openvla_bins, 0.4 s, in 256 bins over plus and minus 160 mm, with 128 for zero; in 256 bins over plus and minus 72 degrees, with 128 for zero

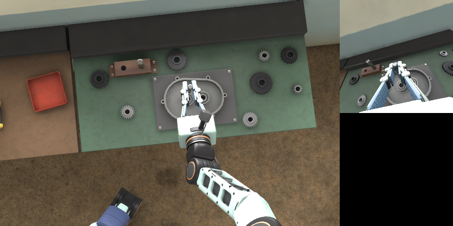R 57 -68 1295, -8 -77 64, 99 -10 1, 12. Camera 1427, -1 -8 -100

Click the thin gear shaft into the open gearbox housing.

158 140 142 128 129 129 1
